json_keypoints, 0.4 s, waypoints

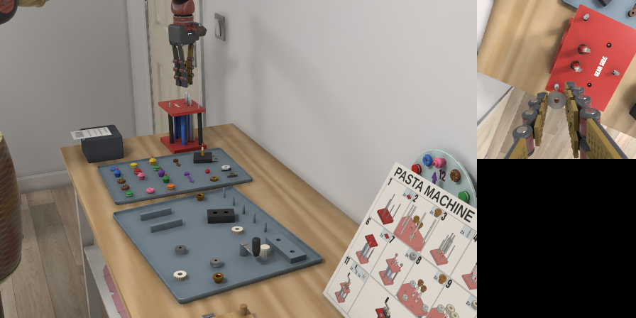R 840 212 202, -1 0 -100, -97 -24 1, 22. Base. Camera -209 -1566 745, 53 76 -37, 81 -58 -1
{"arm": {"points": [841.2, 212.0, 322.0, 860.6, 217.5, 201.9, 819.7, 207.4, 202.2]}, "base": [0.0, 0.0, 0.000]}

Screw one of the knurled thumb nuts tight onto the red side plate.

{"arm": {"points": [841.1, 211.6, 305.9, 858.7, 216.6, 185.8, 822.2, 207.7, 186.0]}, "base": [0.2, 0.0, 0.000]}
